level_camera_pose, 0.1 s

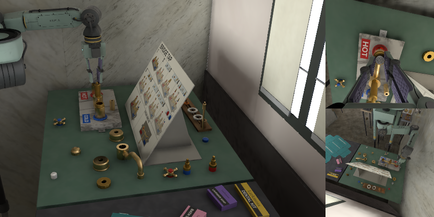R -256 593 1393, 0 100 0, 92 0 39, 20. Base. Camera 1456, 1 46 89, 100 -2 0
R436648598500600500592500539020 B500500500

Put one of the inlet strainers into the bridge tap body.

R436648598500600500592500539030
